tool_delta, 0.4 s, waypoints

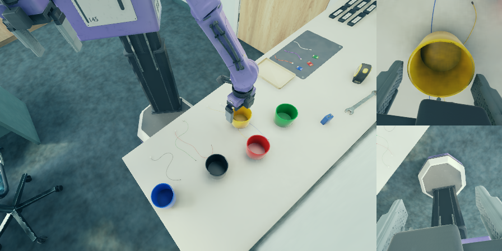R -371 287 422, 0 100 0, -100 0 -1, 94. L 113 674 444, 0 100 0, -77 0 -63, 94. Camera 735, -11 86 50, 99 13 0

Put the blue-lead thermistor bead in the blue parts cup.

R500501500 L499501501500500500487
